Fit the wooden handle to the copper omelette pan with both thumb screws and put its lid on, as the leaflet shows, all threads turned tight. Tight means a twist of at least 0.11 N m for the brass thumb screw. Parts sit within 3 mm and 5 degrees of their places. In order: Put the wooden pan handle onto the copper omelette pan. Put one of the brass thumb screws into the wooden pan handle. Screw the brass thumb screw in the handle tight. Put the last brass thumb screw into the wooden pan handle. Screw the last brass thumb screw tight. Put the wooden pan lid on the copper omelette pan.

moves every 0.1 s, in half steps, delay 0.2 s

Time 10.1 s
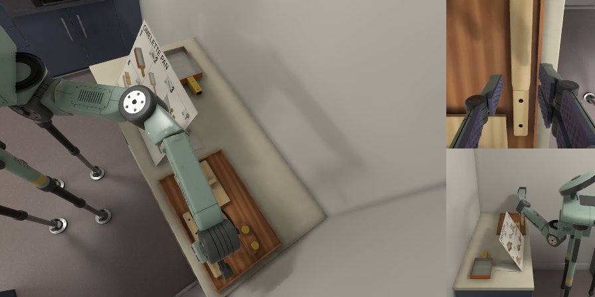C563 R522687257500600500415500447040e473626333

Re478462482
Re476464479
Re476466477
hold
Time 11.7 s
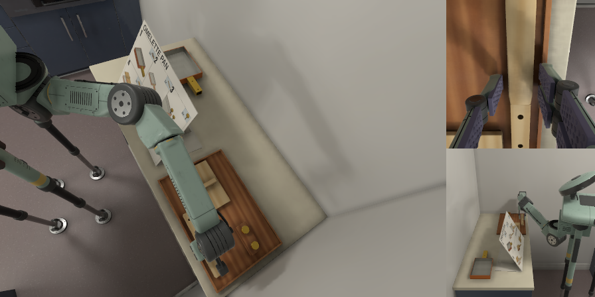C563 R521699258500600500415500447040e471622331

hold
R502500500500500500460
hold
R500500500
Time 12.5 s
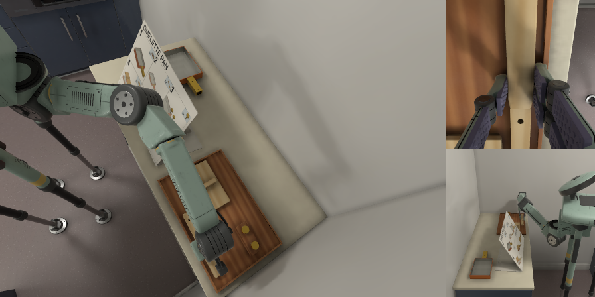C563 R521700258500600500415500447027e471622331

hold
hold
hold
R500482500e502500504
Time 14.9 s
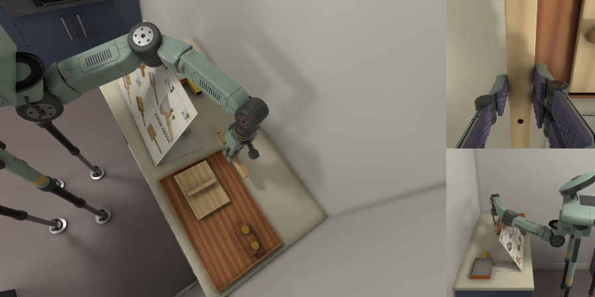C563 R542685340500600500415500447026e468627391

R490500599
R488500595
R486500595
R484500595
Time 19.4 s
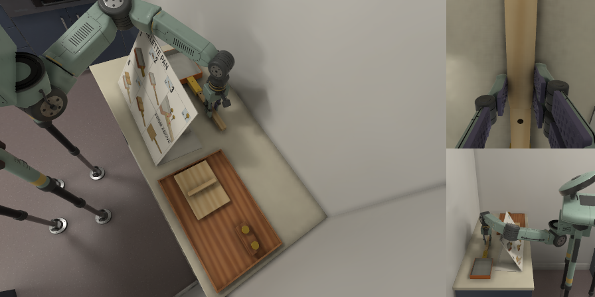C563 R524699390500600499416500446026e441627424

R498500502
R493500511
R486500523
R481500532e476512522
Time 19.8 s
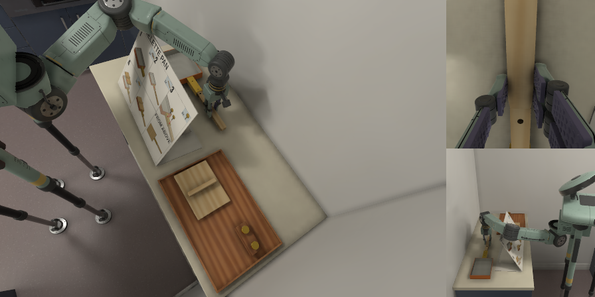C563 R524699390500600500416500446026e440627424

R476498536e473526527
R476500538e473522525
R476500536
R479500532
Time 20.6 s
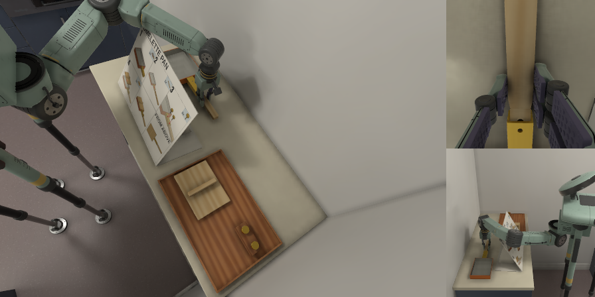C563 R515699404500600500416500446026e429631432

R495500510
hold
hold
hold
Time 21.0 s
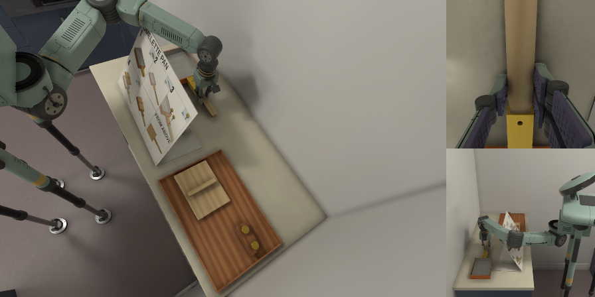C563 R514699405500600500416500446026e428631432

R500500502500500500514
hold
hold
hold
hold
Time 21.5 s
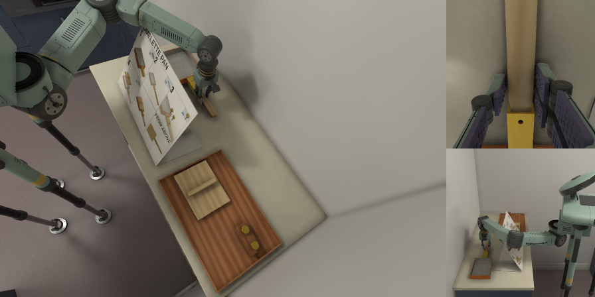C563 R514699405500600500416500446040e428631432

hold
R500490500
R500472500
R500446500
R498424500e498492498
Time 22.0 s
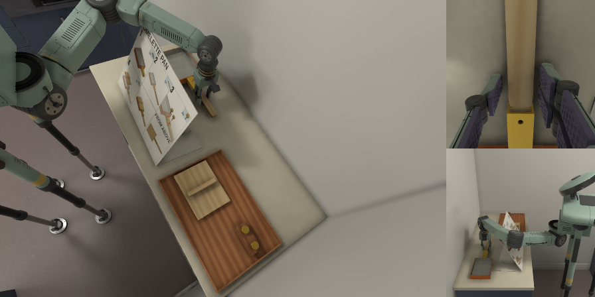C563 R514697405500600500416500446040e428630432

R500410496e503490494
R505410490
R515426471502494500500
R526454444500486500500
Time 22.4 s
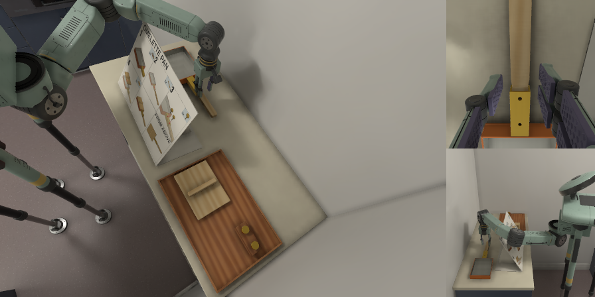C563 R514682405500600499416500446040e428626431

R536482423500468502500e556496468
R546500408500444502500e568510463
R549508398500428500500e571504453
R547510398500426500500
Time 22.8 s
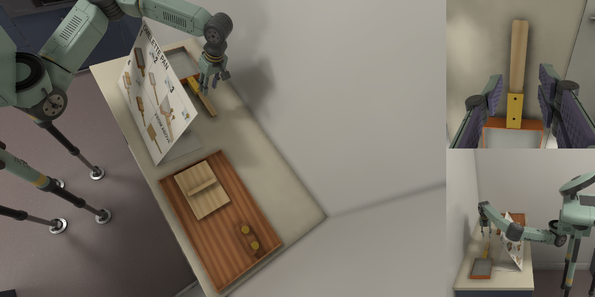C563 R522674390500600500430499428040e438624424

R547508396500424498500e566502443
R543508396500424498500e566514443
R541510396500424500500e561510438
R537510393500422500500
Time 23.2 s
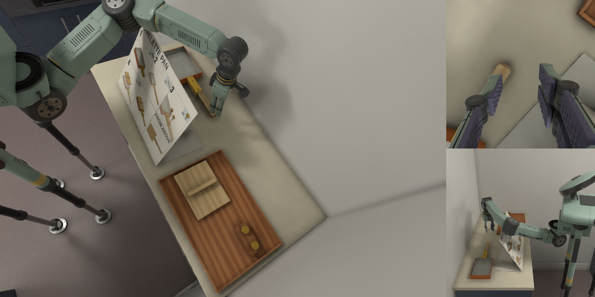C563 R530676372500600500470500404040e452625412

R535508393500422498500
R533508391500422498500
R531508395500424498500
R529508392500426498500
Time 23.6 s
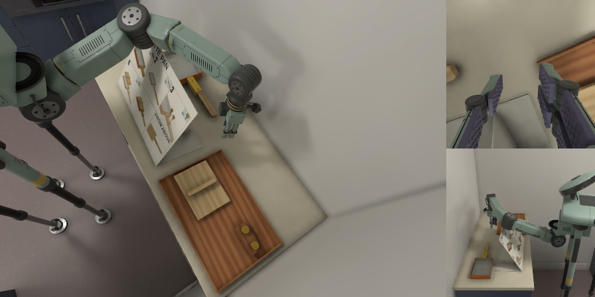C563 R539678347500600500532500405040e464624396

R529508390500424498500
R530508388498422500500
R527510396498436500500
R523508398500454498500
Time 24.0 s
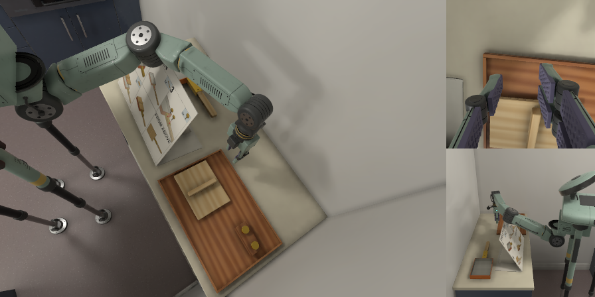C563 R544679327500600500572501430040e472625377

R520508408500474498500
R516506423
R514506447
R508504465
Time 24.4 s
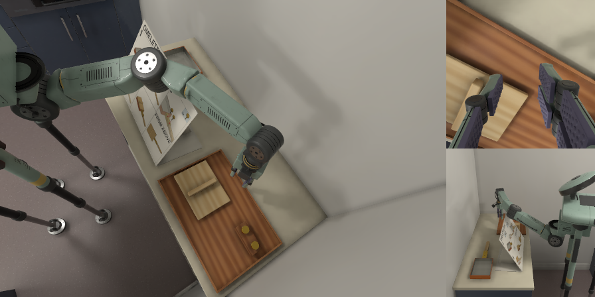C563 R549681307500600500589500454040e477628358

R504502480
hold
hold
hold
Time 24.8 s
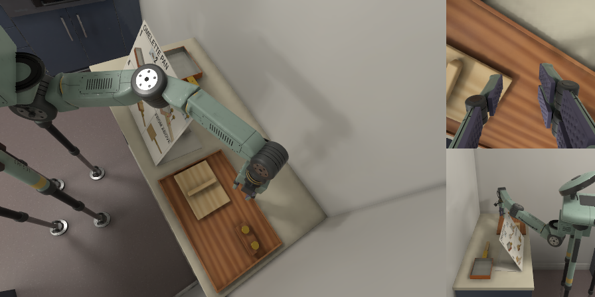C563 R550681300500600500589500454040e477630352

B501498498
B502490493
B504480486
B505471480
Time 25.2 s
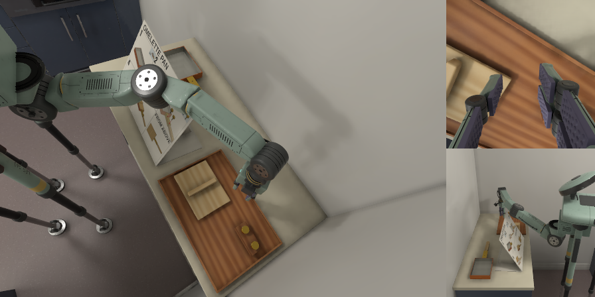C563 R551681299500600500589500454040e478630351

B505469478
B505472480
R500500500 B504480486
B502491493
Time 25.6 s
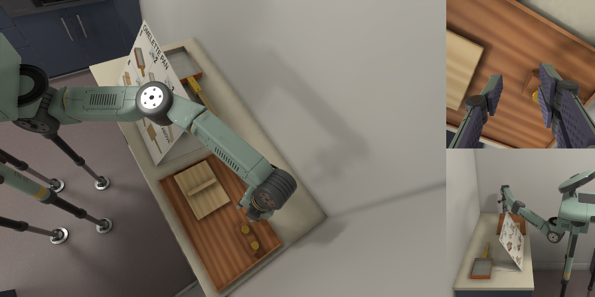C563 R554681277500600500586500449040e484630332

hold
hold
hold
hold
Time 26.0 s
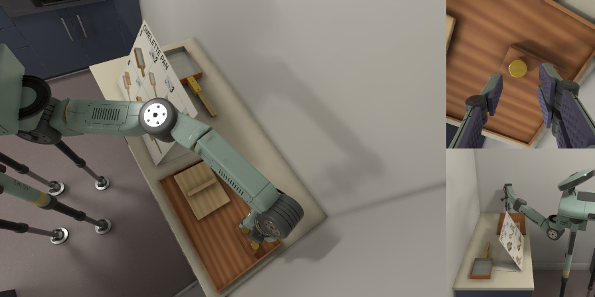C563 R555681270500600500585500447040e486630328

hold
hold
R500516500
R500532502
R500546502
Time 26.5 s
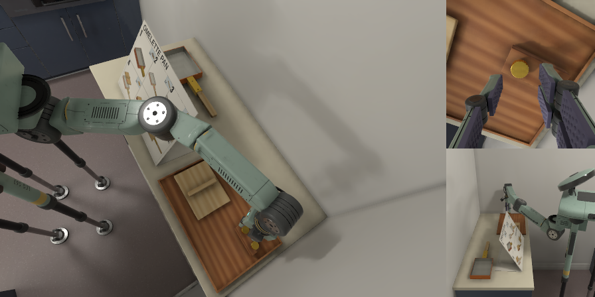C563 R555681270500600500585500447040e486630328

R500546502
R498538500
R500524500
R500510500
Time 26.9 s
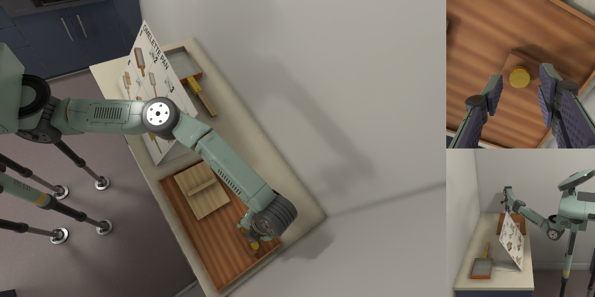C563 R554691270500600500585500447040e487633331

hold
R500500500
R500500500500500500480
hold
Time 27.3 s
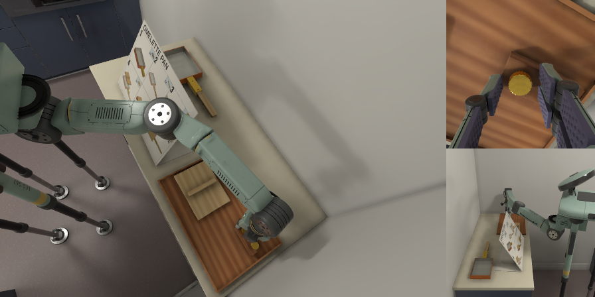C563 R554693270500600500585500447040e487634331

hold
hold
hold
hold
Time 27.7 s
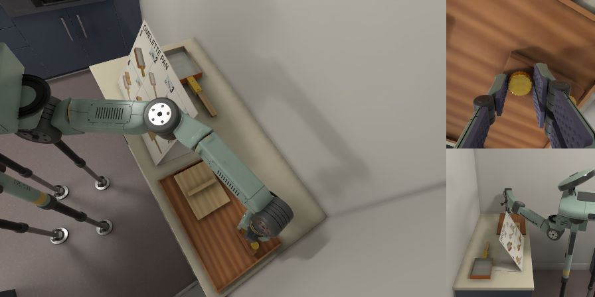C563 R554693270500600500585500447024e487634331

hold
R500500500500500500495
hold
hold
hold
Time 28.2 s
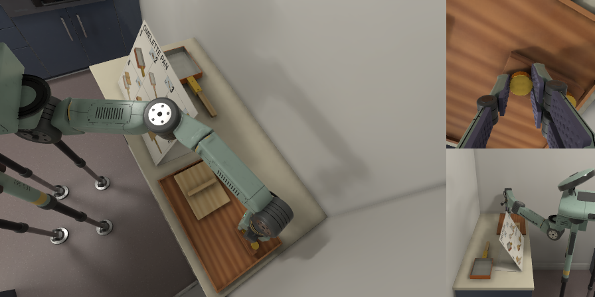C563 R554693270500600500585500447023e487634331

hold
R500484500
R500466500
R500446500
R498436500
R494430506500498500500
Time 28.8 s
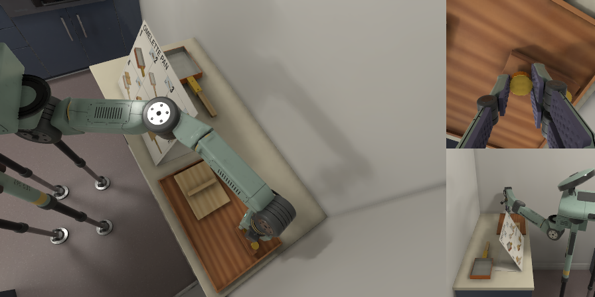C563 R555687270500600500585500447023e486632330

R488428516500494500500
R475424535500486500500
R461428549500482502500
R452428561500480502500e480452576
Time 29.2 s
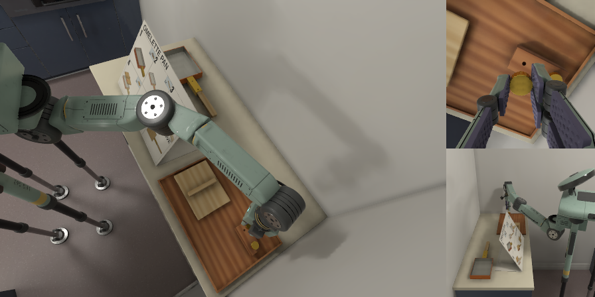C563 R552672273500600500587499451023e484624332

R450430563500478502500e480466578
R454434561502478502500e482480572
R457442555500480502500e482482562
R463452545500484502500e481480548
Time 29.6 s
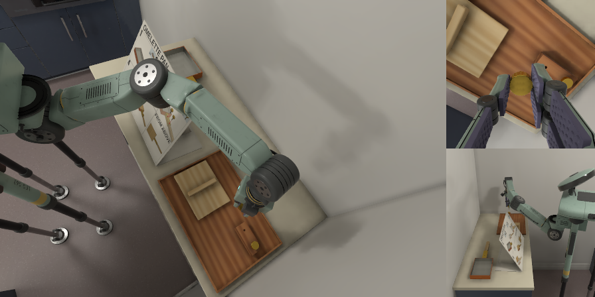C563 R542658286501600500593499464023e479616348

R471464537500490502500e483482534
R481476526e489492524
R488484518e498500514
Re502504506
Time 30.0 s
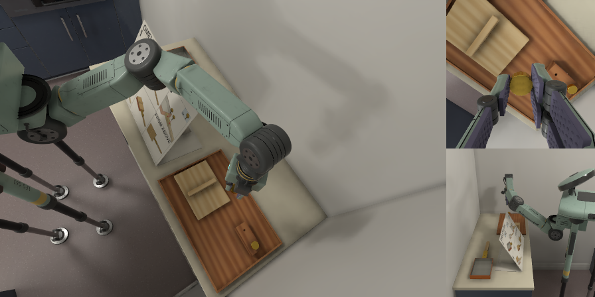C563 R536649294500600499596500472023e476613357

hold
R500500500
hold
B500501501
B501505506
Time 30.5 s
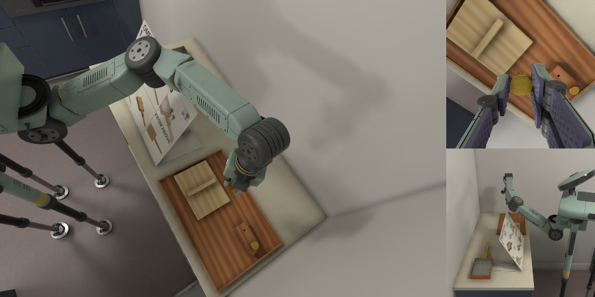C563 R535648294500600500596500472023e476613358

B502511517
B504520530
B505528542
B506534551
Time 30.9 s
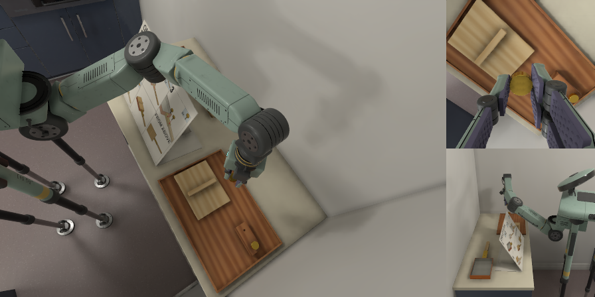C563 R536649306500600500597500476023e474613367

B507537556
B507540559
B507541561
B506539559
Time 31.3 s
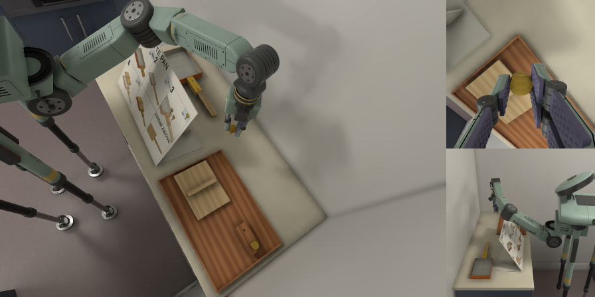C563 R534649351500600500600500491023e463613402

B506535554
B505530545
B504522533
B503515522
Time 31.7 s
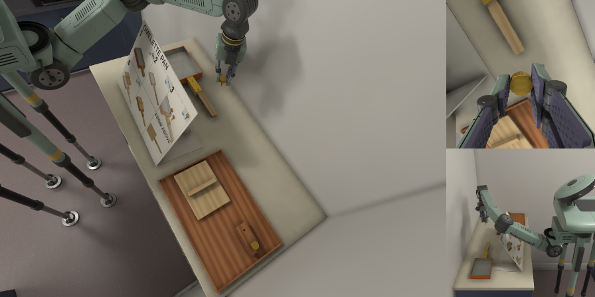C563 R525648396500600499600500507023e448613434

B502506510
hold
hold
hold
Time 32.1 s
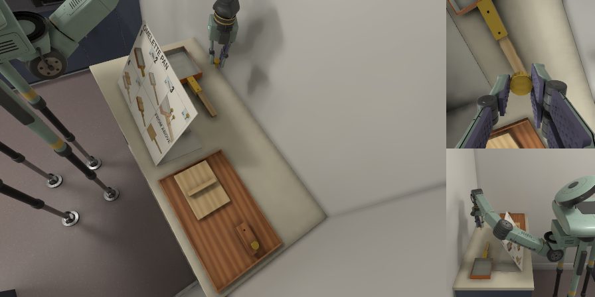C563 R522648407500600499599500511023e443613443

hold
hold
hold
R490514509500496500500
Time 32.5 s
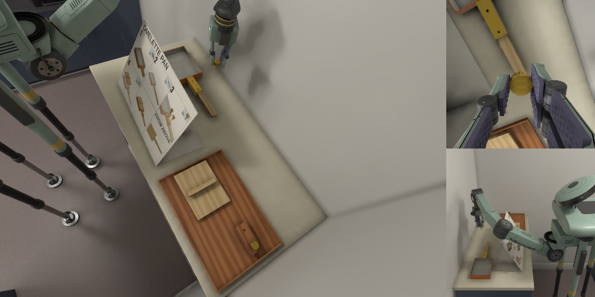C563 R522648406500600499599500511023e443613442

R477530518500492500500
R461552533500484500500
R448568543500478500500e457538573
R442578551499474502500e450550578
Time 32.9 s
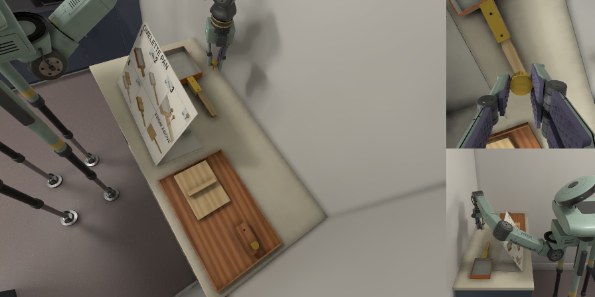C563 R518654410500600500599500517023e438614448

R441584553497474501500e443544573
R446584552499478502500e443534560
R455582548500486500500
R470576533
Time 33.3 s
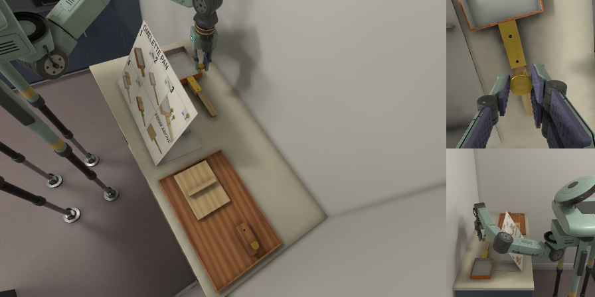C563 R506671420501600500594500534023e427623463

R483568519
R493546506
R497530501
R500514500
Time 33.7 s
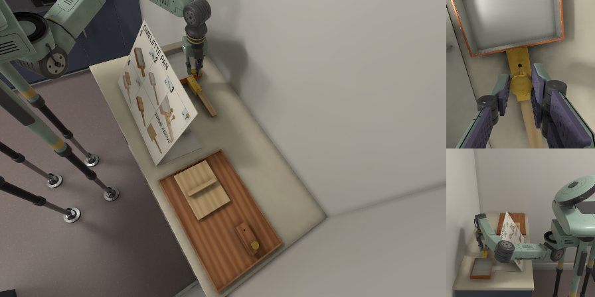C563 R501685425500600499593500536023e422629469

hold
R500500500
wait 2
R500504500
R497508501
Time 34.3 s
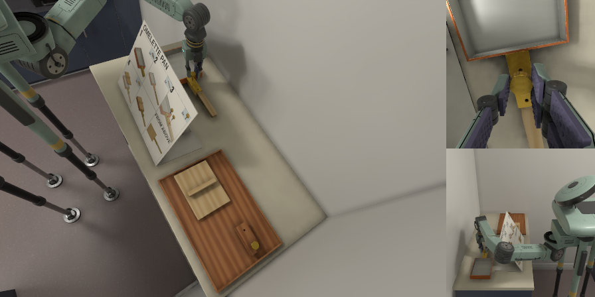C563 R501687425500600500593500536023e422629469

R497510501
R499510502
R500510500
R500512500
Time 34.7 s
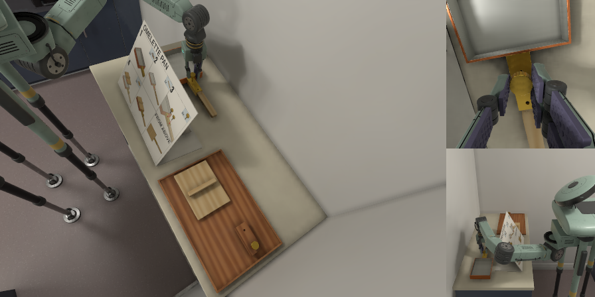C563 R501689425500600499593500536023e422630469

R500510500
R500510500
R500510500
R500512500
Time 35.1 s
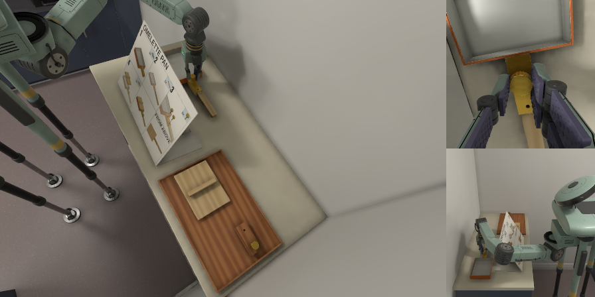C563 R501691425500600499593500536023e422631470

R500510500
R500510500
hold
hold
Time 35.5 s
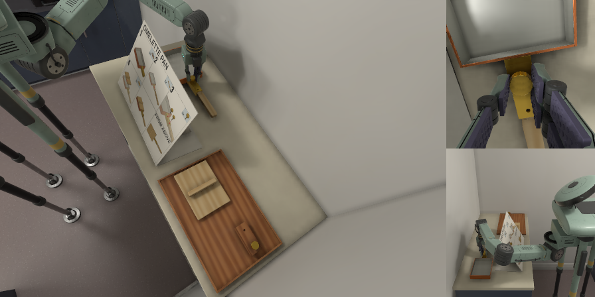C563 R501693425500600500593500536023e422632470

R500500500
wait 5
R500498500500504500500
R500498500500530500500
R500498500500560500500
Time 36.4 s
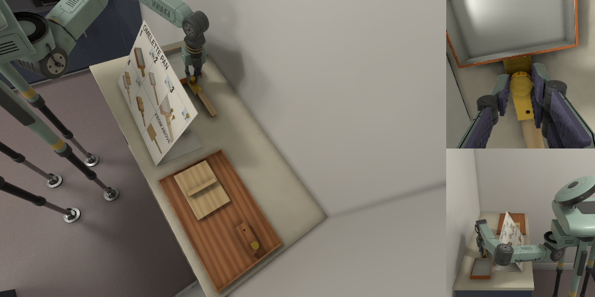C563 R501694425500600500593500535023e422632470

R500498500500588500500
R500500500500606500500
R500500500500614500500
R500500500500616500500
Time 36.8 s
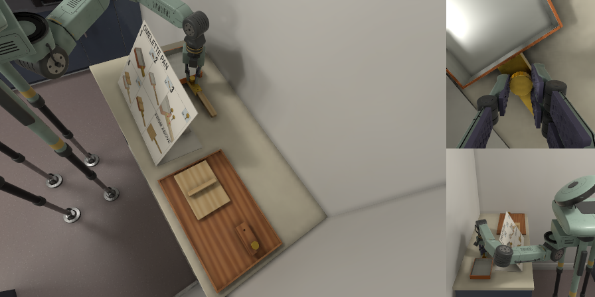C563 R501694425500600499598500480023e423636471

R500500500500616500500
R500500500500616500500e505524502
R501500498500616500500
R501500498500616500500
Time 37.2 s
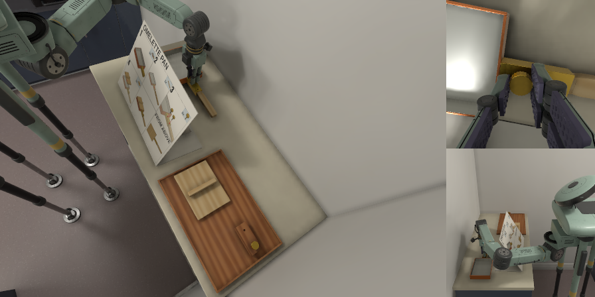C563 R501694425500600500551500414023e424640471

R501500498500620500500
R500500500500616500500
R500500500500618500500
R500500500500616500500
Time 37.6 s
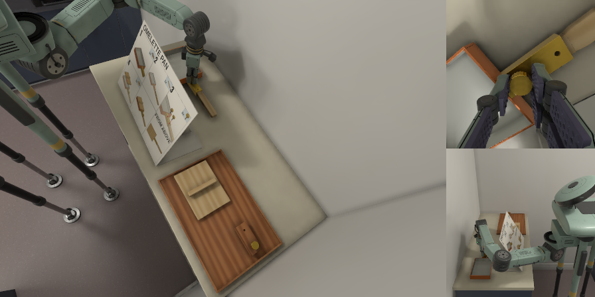C563 R501694425499600500470500405023e425644471

R501500498500618500500e504522502
R501500498500618500500
R501500498500616500500
R498500499500618500500e496484500
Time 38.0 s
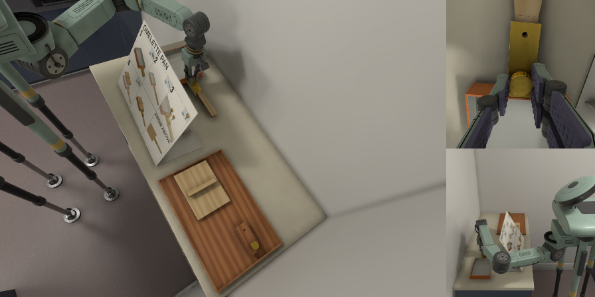C563 R501694425500600501410500457023e425647472

R498500499500616500500
R500500500500618500500
R500500500500616500500
R500500500500616500500
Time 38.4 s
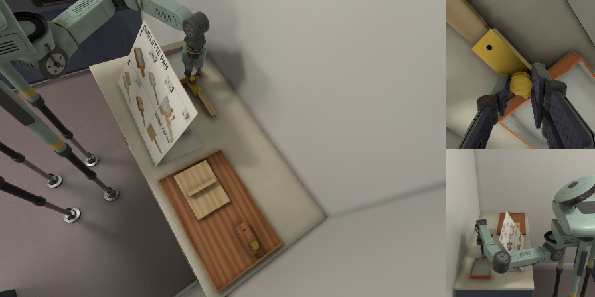C563 R501694425500600501408500539023e425647472

R500500500500616500500
R500500500500612500500e497496501
R500500500500600500500e493480501
R500500500500580500500
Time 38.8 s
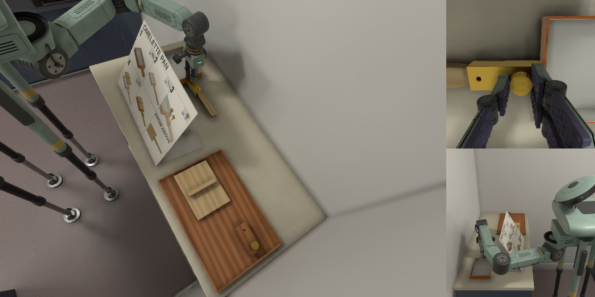C563 R501694425501600500475500597023e425648472

R500500500500546500500
R500500500500518500500
hold
hold
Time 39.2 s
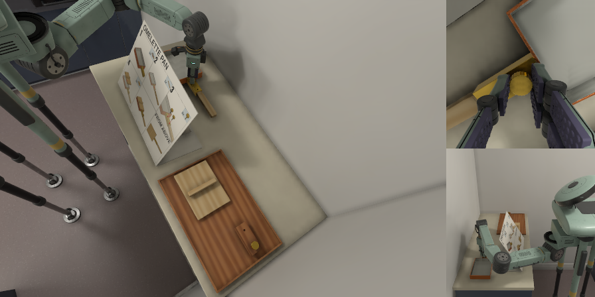C563 R501694425501600500503500600023e425646472

R500500500500500500510
R500500500500500500509
hold
hold
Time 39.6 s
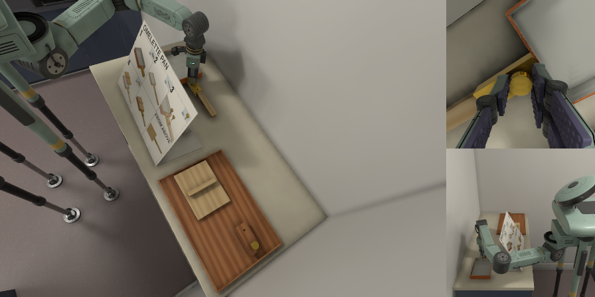C563 R501694425501600500503500600031e425646472

R500500500500496500500
R500500500500468500500
R500500500500436500500
R500500500500410500500
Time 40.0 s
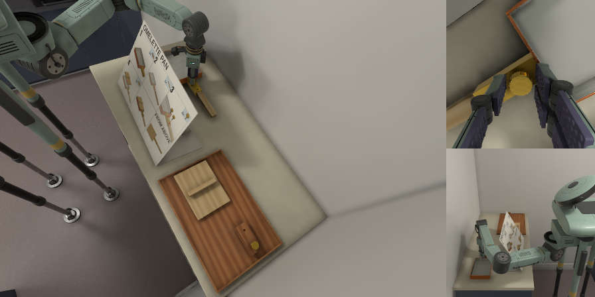C563 R501694425501600500494500600032e424646472

R500500500500394500500
R500500500500386500500
R500500500500382500500
R500500500500382500500
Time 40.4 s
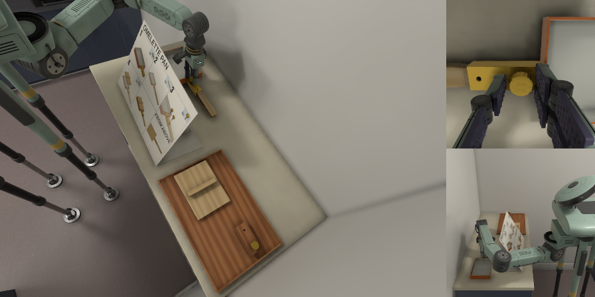C563 R501694425500600501430500572032e424643471

R499500502500384500500
R500500500498384499500
R500500500498382499500
R500498500500382500500
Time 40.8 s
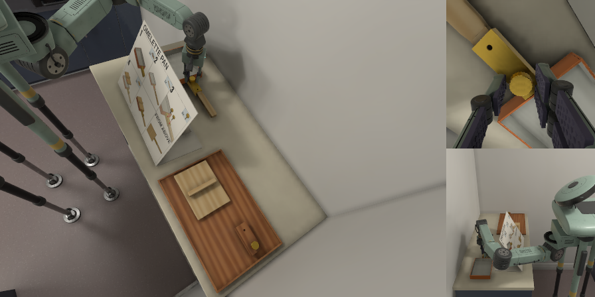C563 R501694425500600500400500497032e423638471

R500500500500382500500
R500500500500386500500
R500500500500382500500
R500498500500384500500
